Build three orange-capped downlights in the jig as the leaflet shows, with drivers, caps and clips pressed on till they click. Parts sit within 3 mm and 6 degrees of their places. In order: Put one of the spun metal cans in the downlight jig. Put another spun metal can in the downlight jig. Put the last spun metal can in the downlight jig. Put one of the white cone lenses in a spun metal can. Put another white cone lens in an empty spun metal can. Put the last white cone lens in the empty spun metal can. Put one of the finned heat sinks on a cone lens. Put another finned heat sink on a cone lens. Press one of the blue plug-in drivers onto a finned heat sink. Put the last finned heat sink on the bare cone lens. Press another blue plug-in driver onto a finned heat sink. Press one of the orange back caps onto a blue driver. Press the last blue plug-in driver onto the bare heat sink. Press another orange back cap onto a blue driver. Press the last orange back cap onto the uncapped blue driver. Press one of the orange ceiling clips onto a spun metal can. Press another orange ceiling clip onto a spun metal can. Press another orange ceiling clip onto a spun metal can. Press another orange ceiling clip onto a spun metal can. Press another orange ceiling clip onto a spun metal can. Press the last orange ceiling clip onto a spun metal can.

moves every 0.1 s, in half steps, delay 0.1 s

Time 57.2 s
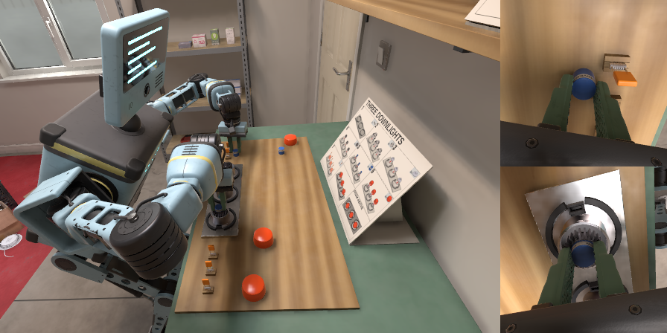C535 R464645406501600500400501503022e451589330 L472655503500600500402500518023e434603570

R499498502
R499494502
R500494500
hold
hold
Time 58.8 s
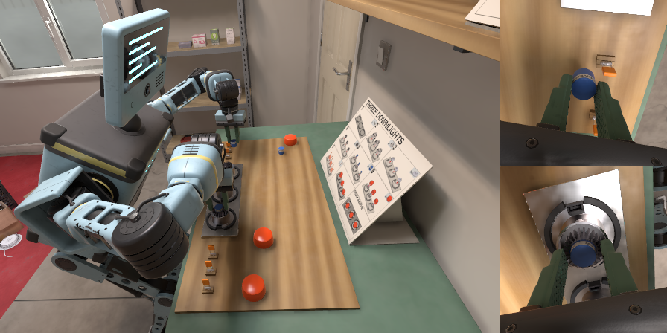C535 R464645406500600500400500503036e451590330 L471640496500600500401500515024e437596567

R501496498 L481486391500488500500e564462423
R501482498 L481494398498488499500
R503470491 L482502409498488499500
R516472461 L487508434498492499500
R530484428500500500540e460506445 L493510461499496502500
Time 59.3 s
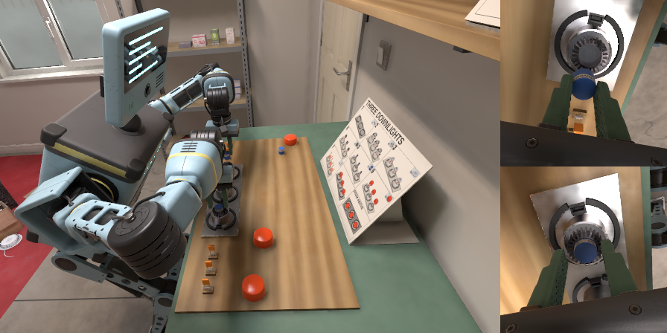C535 R465641404500600500400500503036e450588329 L466638469500600500400500504023e453587547

R539498408500500500540e451514436 L498506482
R542508400500500500540
R541514396
R541514396
R543512397
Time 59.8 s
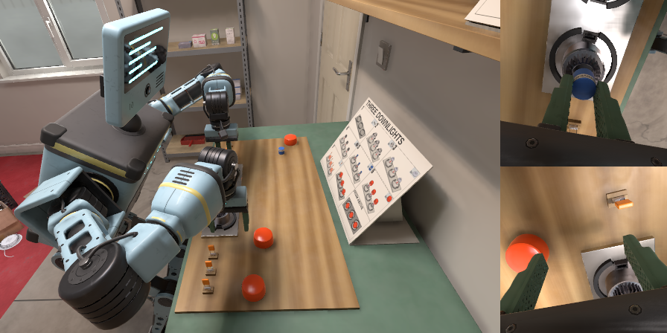C535 R476642378500600500400500503080e438594313 L465639465499600500400499503023e456587542

R543514398e460514469
R541516402
R539518408498500499500 L500500500
R528520434
R516520461
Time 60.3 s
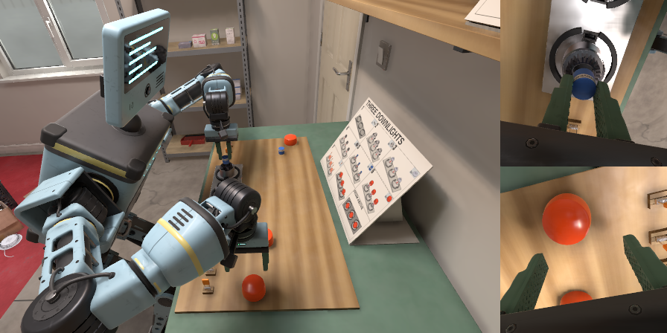C535 R487646351500600500400500503080e427600304 L465639465500600500400500503023e456587542

R508512484
R502504494
R500500500
hold
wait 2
R505518498 L500504500
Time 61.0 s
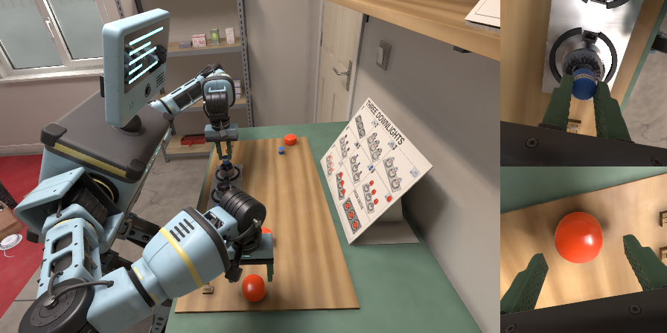C535 R488648348500600500400500503080e426601303 L465639465499600500400499503023e456587542

R509536493 L500508500
R506542494 L503516499
R503536497 L500520500
R500524500 L498522499
R500510500500500500460 L500522500
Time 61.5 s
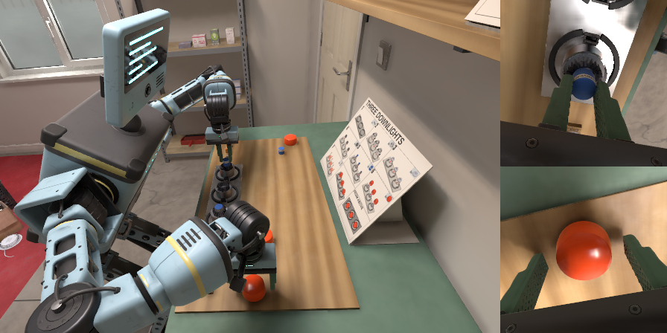C535 R489657347500600500400500503080e426604303 L465642465499600500400499503023e457589542

R500504500500500500460 L500522500e502506501
R500502500500500500460 L500522500e500500500
R500500500500500500460 L500526500e503506499
R500500500500500500490 L500530500500500500500e504514499
R502502501500500500490 L500530500
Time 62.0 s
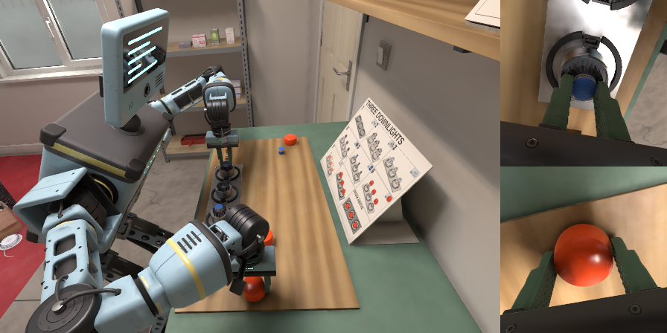C535 R489658347500600500400500503057e426605303 L465645465500600500400500503023e457589542

R502502501500500500490
L500520500
L500510500
L500500500
R503500499 L500492500
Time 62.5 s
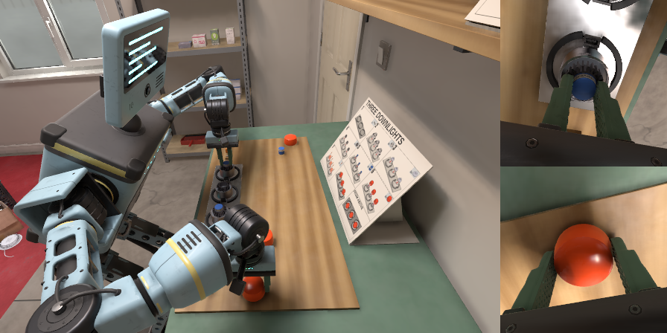C535 R489658347500600500400500503057e426605303 L466645465500600500400500503023e457589542

L500490500
hold
hold
hold
R497484508 L500506500
R491468518e504482506 L500510500
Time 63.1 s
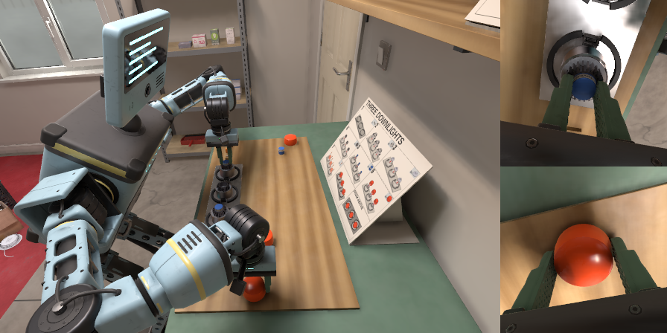C535 R489658347500600500400500503057e426605303 L465644465500600500400500503023e457589542

R481456548e511474510 L500508500
R469454576e520476516 L500504500500500500513
R461454590e528472523
R459460596 L500502500
R459476596
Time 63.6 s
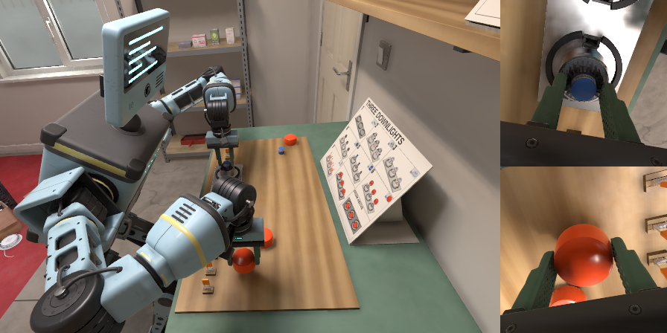C535 R484648359501600499400501503057e430599306 L465645465500600500400500503035e457590542

R461496592 L500496500
R471510570 L502476501
R482516545e519494517 L509460505
R491512518 L538468524
L571484544500500500510
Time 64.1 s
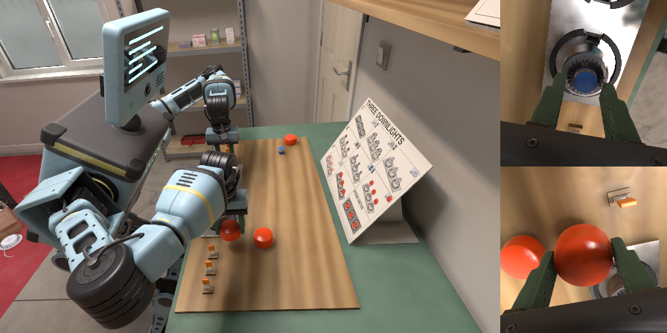C535 R475645382500600499400500503057e439595314 L466642465500600500400500503036e456588542

L589502559
R500500500 L592514563e490516522
R500500500 L593518561
L594518559
L593520561
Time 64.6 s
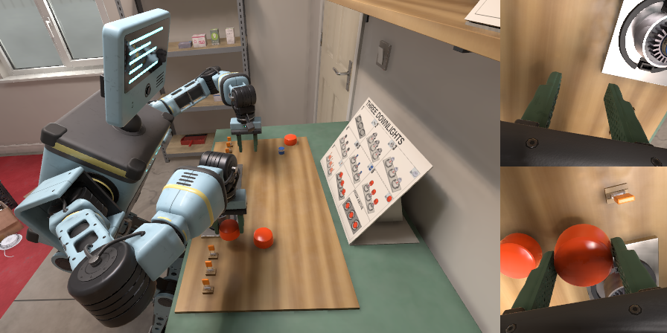C535 R474646383500600500400500503057e439595315 L489641480500600500400500503046e454592549

L593520561
L593520561
L588522557
L569524544
L546524527
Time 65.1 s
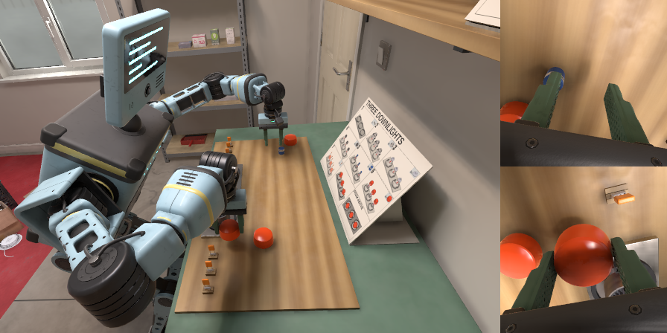C535 R474646383500600500400500503057e439595315 L515646496499600499400499503046e456598547

L523516513
hold
L500500500
hold
L500502500e501494498
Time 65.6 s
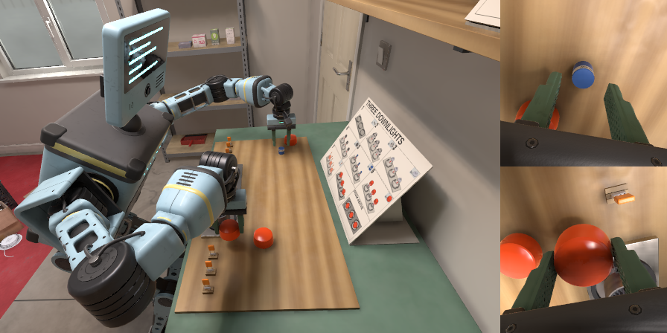C535 R474646383500600500400500503057e439595315 L521649500500600500400500503046e458600545

L501512498e501496498
L501522498
L500526500
L499524502
L500516500
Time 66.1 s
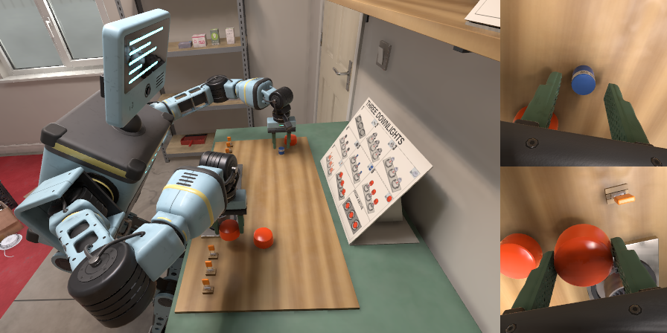C535 R474646383500600500400500503057e439595315 L521653500500600500400500503046e458601545

L500508500
hold
hold
L500500500500500500460
L500500500500500500460
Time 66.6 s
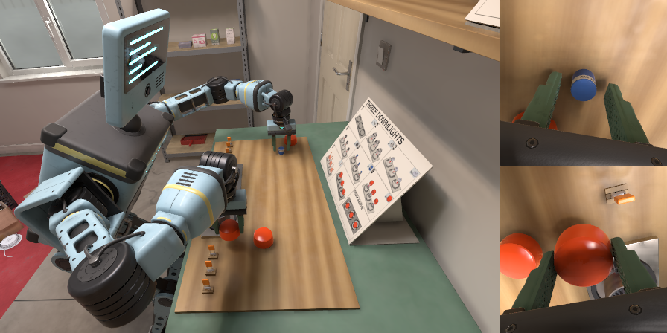C535 R474646383500600500400500503057e439595315 L521655500500600500400500503046e458602545

L500500500500500500460
L500500500500500500472
hold
hold
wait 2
L496488494
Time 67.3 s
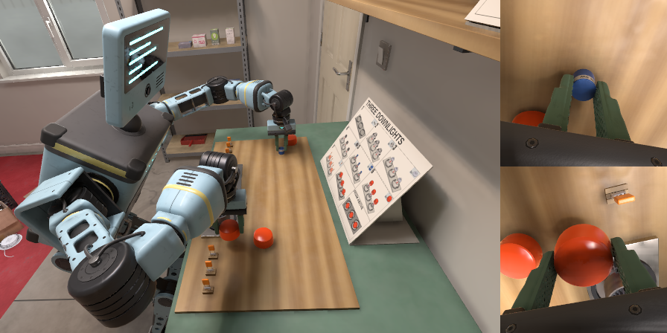C535 R474646383500600500400500503057e439595315 L521655500500600500400500503023e458602545

L486478485
L467472461
L449472439
L438470425
L431472418
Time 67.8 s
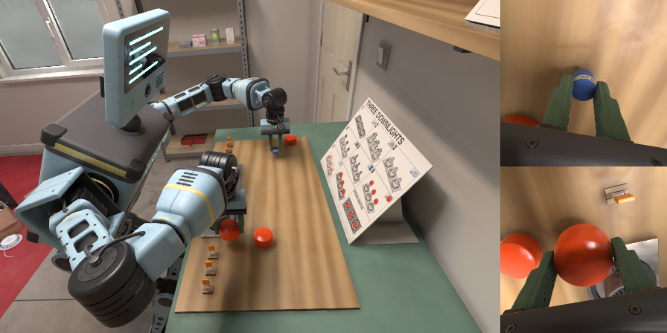C535 R474646383500600500400500503057e439595315 L513649490500600500400500503023e458599545

L430476416
L430478416e511472470
L428478417e512474466
L428476417e513478462
L430478416e515474452
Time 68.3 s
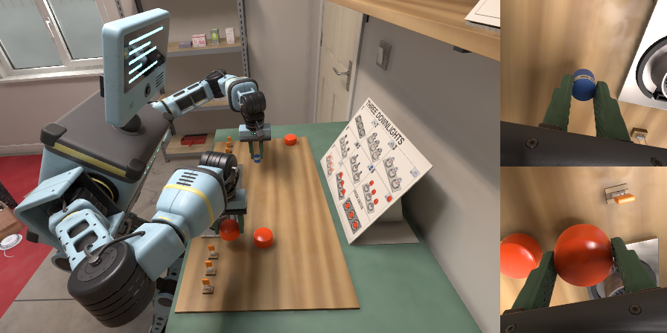C535 R474646383500600500400500503057e439595315 L493643467500600500400500503022e460593539

L430476416
L428476415
L430480418
L435490421
L441498428
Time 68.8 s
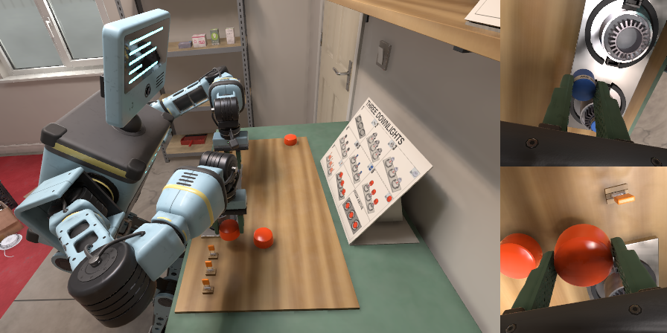C535 R474646383500600500400500503057e439595315 L473637445500600500400500503022e464586524

L457506448
L475512470
L491510488
L498504499
hold
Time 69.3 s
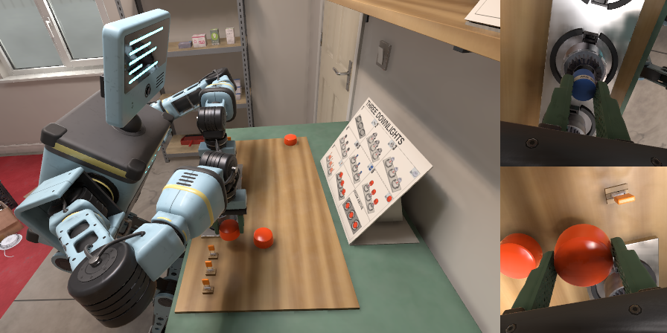C535 R474646383500600500400500503057e439595315 L465639435500600500400500503022e466584513

L500500500
hold
L500504500
L500510500
L500516500
L498520499
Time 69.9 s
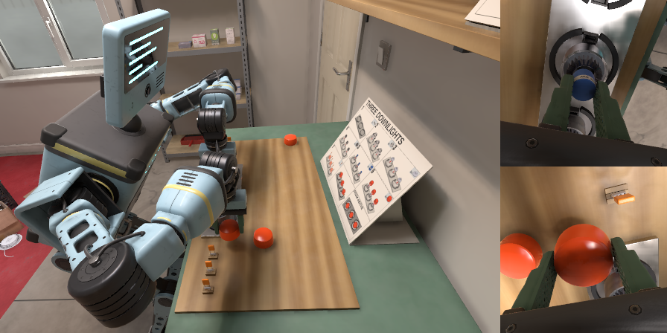C535 R474646383500600500400500503057e439595315 L465640435500600500400500503022e466585513

L500522500e501502496
L500522500
L500522500
L500524500
L500526500
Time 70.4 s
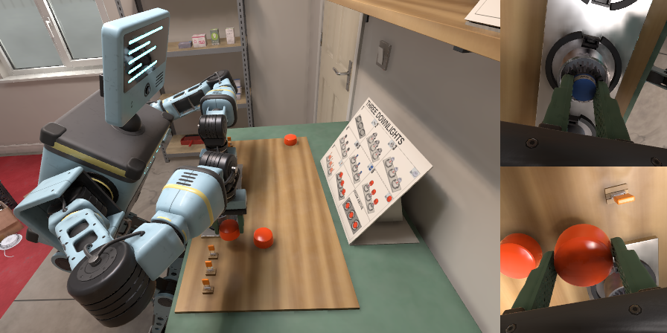C535 R474646383500600500400500503057e439595315 L464645435500600500400500503022e467587513

L500532500
hold
L499530502
L500520500
L500510500502500501500
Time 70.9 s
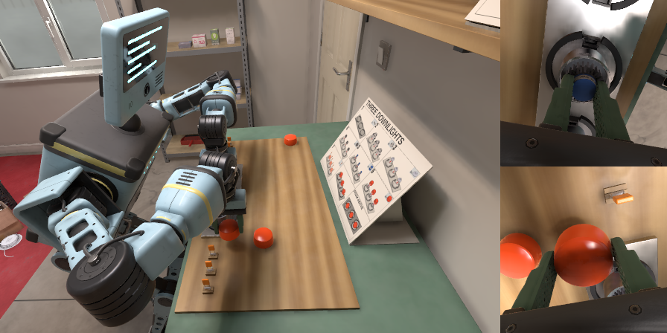C535 R474646383500600500400500503057e439595315 L464645435501600499400501503022e467587513

L500500500
L500492500
L500490500
hold
hold
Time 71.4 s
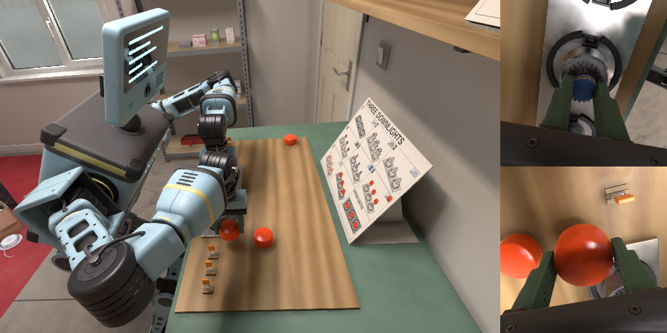C535 R474646383500600500400500503057e439595315 L464644435500600500400500503022e466586512

hold
L500502500
L500506500
L500506500
L500504500500500500514
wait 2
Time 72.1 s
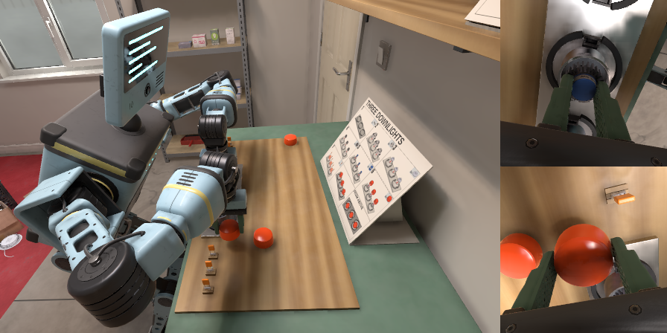C535 R474646383500600500400500503057e439595315 L465645435500600500400500503030e467587512

hold
L500498500
L500484500
R499498502 L502470505
R496488511 L520464526
R490476522 L541468553500500500540
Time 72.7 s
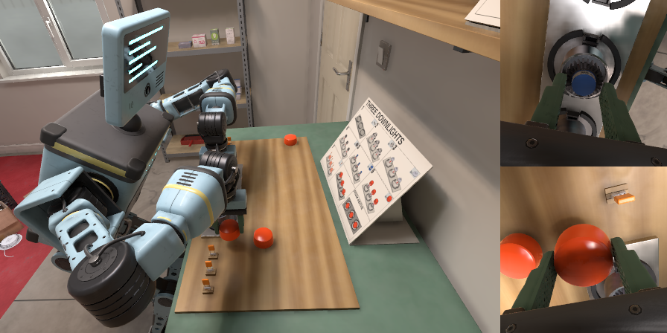C535 R474646383500600500400500503057e439595315 L465642435500600500400500503036e466585513

R483456543 L559484574499498502540
R476444561 L565502585499500502534e484516575
R469464576 L568510590e481516572
R465494581 L568510590
R473514563 L568510588
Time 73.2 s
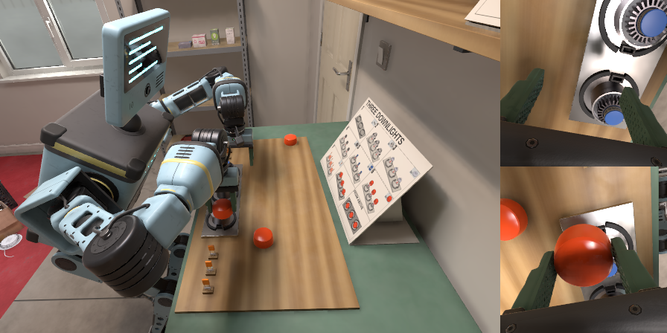C535 R469636394501600500400501503057e445588324 L478639452499600500400499503080e462588530

R485518537e518496528 L568510588
R495512515e505494510 L567510587
R499504504e501498503 L568510588
L568510588
L568510588
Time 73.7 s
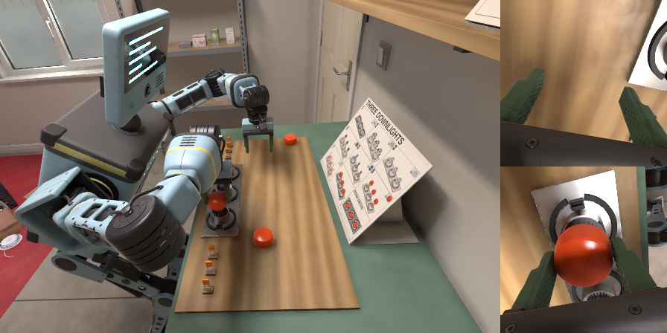C535 R464639406500600500400500503057e450586331 L499641479500600500400500503080e457593544

L568510590
L567508587
L568510588
L567512587e506504494
R500500500 L565514585
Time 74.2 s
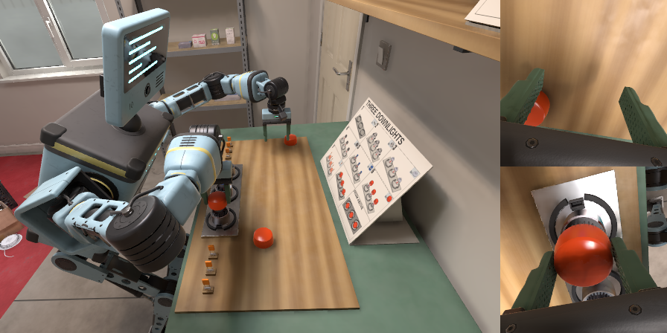C535 R464639406500600500400500503057e450586331 L518644503500600499400500503080e456598548

L560512577
L543514553
L525516530
L513510511
L504504501
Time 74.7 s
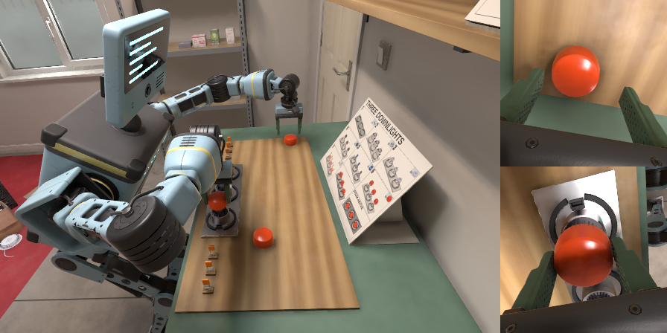C535 R464639406500600500400500503057e450586331 L532648521500600499400500503080e458600544

hold
hold
R500504500 L505518498
R500508500 L508536494
R500516500 L506542496
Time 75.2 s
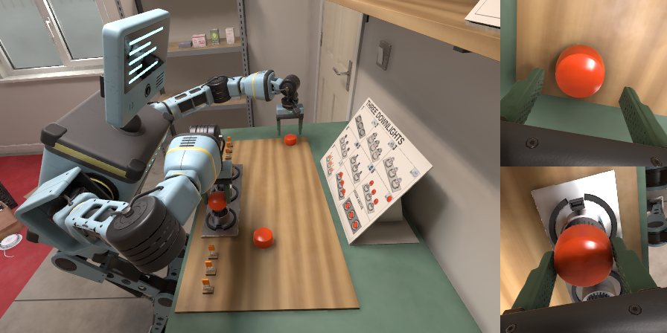C535 R464639406500600500400500503057e450586331 L533650521500600500400500503080e459601544

R500522500 L503534499
R500526500 L500522500
R500528500 L500510500500500500460
R500528500 L500504500500500500460
R500526500 L500502500500500500460
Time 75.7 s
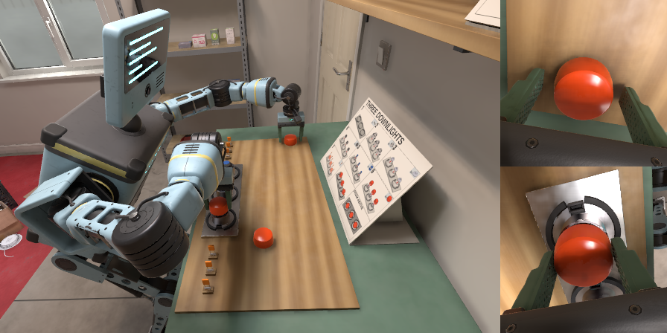C535 R464645406500600500400500503057e451590330 L533657520500600500400500503077e460605543

R500524500 L500500500500500500460
R498528499 L500500500500500500490
R498530499 L503502499500500500490
L503502499500500500490
R498520499e501502498
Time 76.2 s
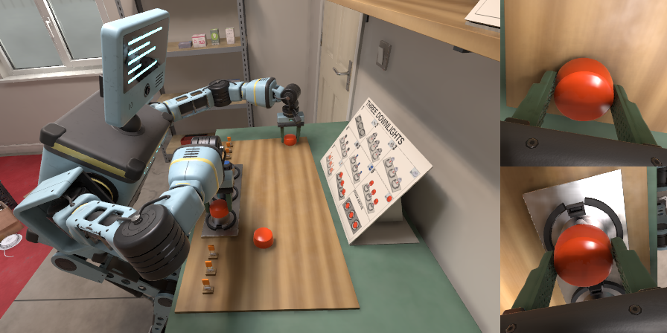C535 R464647406501600500400501503057e452591330 L533657520500600500400500503056e460605543

R498510499 L502500501
R498502499
R498494499
hold
R499494502
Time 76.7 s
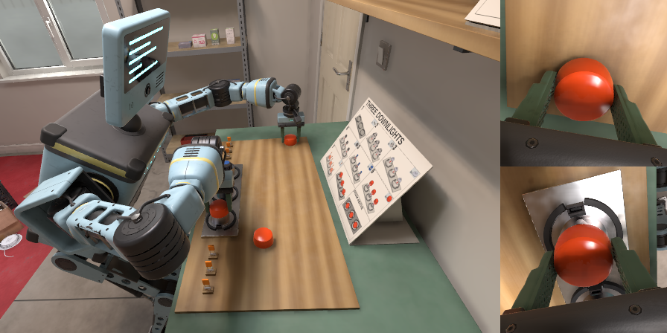C535 R464647406501600500400501503057e451590330 L533658520500600500400500503056e459605544

hold
hold
hold
R500502500 L493486495
R500504500 L484474486
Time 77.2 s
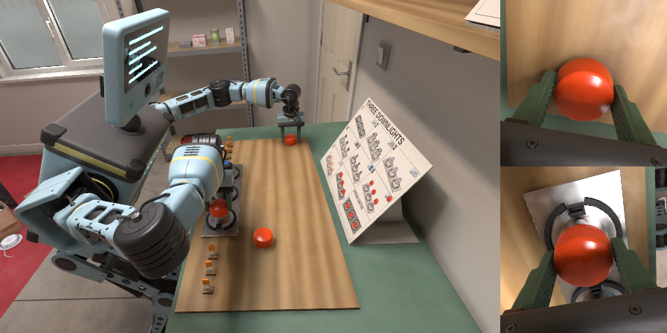C535 R464646406500600500400500503057e451590331 L533657520500600500400500503056e459605544

R498504499 L461468467
R498502499500500500516 L437470446
L423472436
R500502500 L418472433
L415474429e481478519
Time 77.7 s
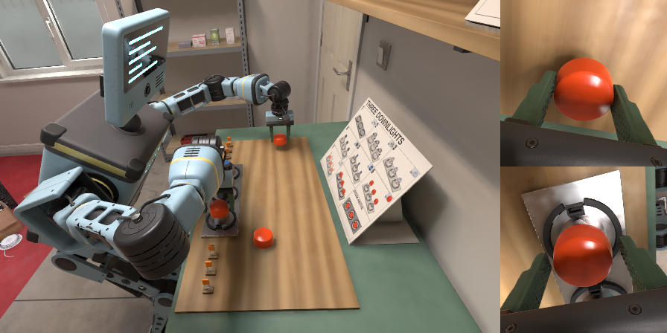C535 R464647406500600500400500503073e451590330 L518649508501600500400501503056e454601550

R500498500 L415472427
R500480500 L415472429
R502460501 L415472429
R505432498e487464500 L415474429
R514416490e482458498 L415474427
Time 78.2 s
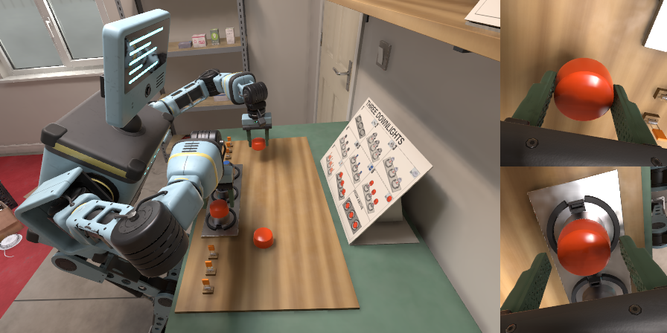C535 R465643406500600500400500503073e451589330 L497643491501600500400501503056e451595553

R544452471 L417472428
R575504450500500500508 L415476427
R589534440 L419486429e514470467
R587544442 L425496435e515472463
R581552446500500500500 L444506455
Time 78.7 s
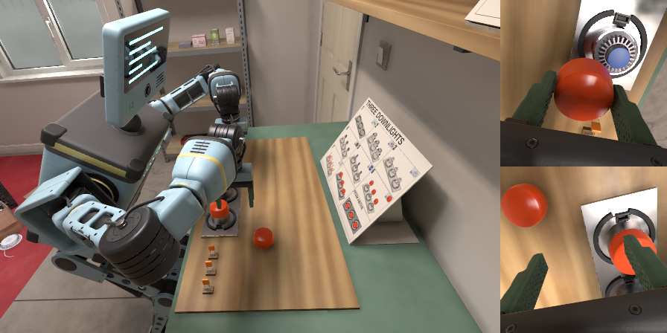C535 R481636395500600500400500503081e448588327 L472637470500600501400500503056e454588547

R575558450 L465514473
R558550463 L486512486
R536536477
R516518491
Re498496499
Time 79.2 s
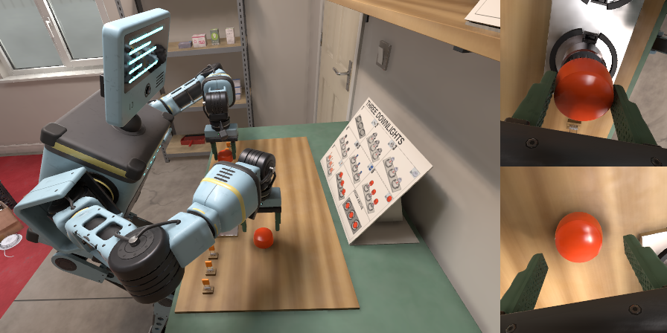C535 R496648385499600500400499503081e449597324 L465639465500600500400500503056e456587542

hold
hold
R500500500
hold
R501510498 L500502500
R503528497 L500508500
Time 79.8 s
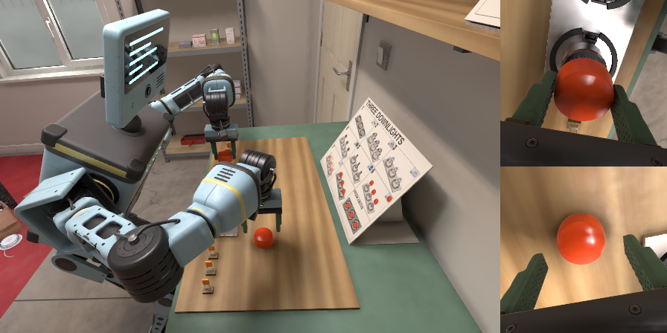C535 R496649385500600500400500503081e449596324 L465639465500600500400500503056e456587542

R505540498 L503514499
R503540499 L502522501
R500530500 L500526500
R500516500 L498526499
R500506500500500500460 L498526499
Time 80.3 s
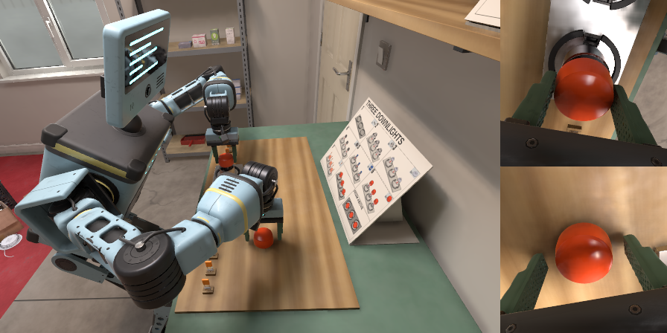C535 R497657385500600500400500503081e449601324 L466643465500600500400500503056e457589542

R500502500500500500460 L500528500e503506499
R500500500500500500460 L500526500
R500500500500500500460 L500528500
R503502499500500500490 L501530498
R503502499500500500490
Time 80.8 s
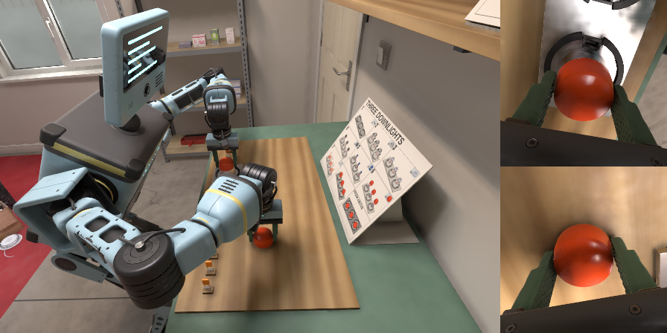C535 R497658385500600500400500503057e450601324 L465647465500600500400500503056e457591542

R502500501500500500490 L501526498
R502500501 L501516498
L501506498
L501496498
L501492498
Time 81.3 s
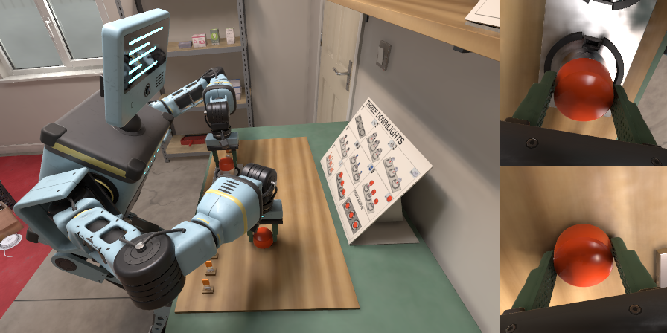C535 R497658385500600500400500503057e449601324 L465647465500600500400500503056e457591542

L501492498
hold
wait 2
L501502498
L501504498
L501504498
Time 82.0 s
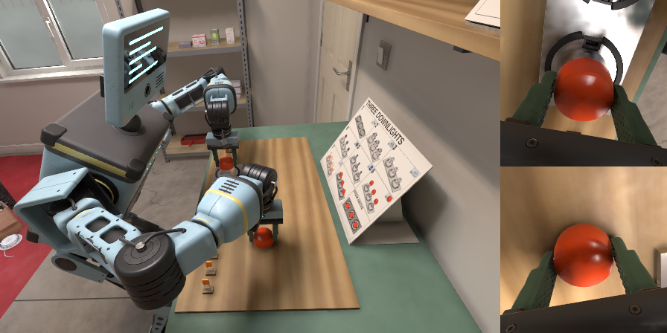C535 R497658385500600500400500503057e449601324 L465647465500600501400500503056e458591542

R500498500 L501504498498498499516
R495484507
R489464519 L500500500500500500500
R477444541e508468520 L499500502
R464430559e511456529 L499498502
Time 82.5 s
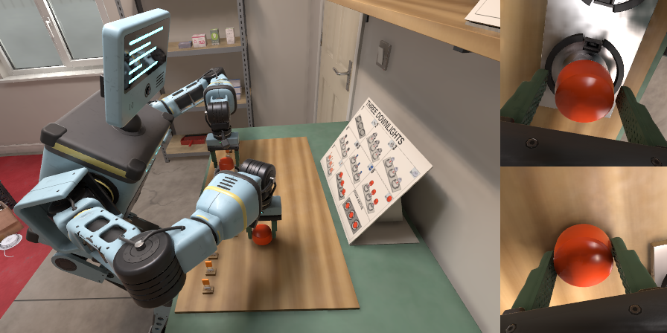C535 R496656386500600500400500503057e450599324 L466647465500600500400500502072e458591542

R457424567e511454534 L499488502
R456426571e513454541 L500472500
R451444578 L501444498
R448464587 L501426504
R442486592 L498446535
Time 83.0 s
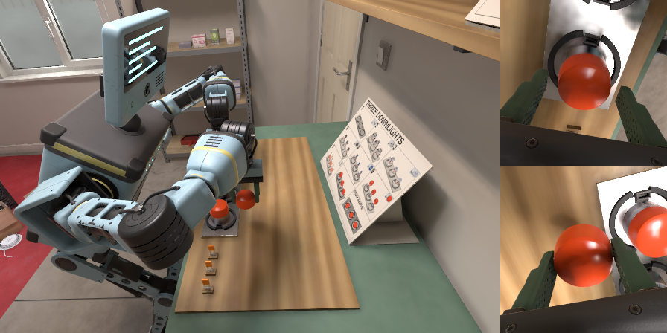C535 R486637403500600500400500503057e453587335 L466643465500600500400500502072e457588542

R441500594e523478568 L496480571500500500464e457502561
R443512594e521482573 L492516593e446522580
R445520589e521490573 L490536598e440538585
R459522566 L492544593e438542578
R475520540 L493540580
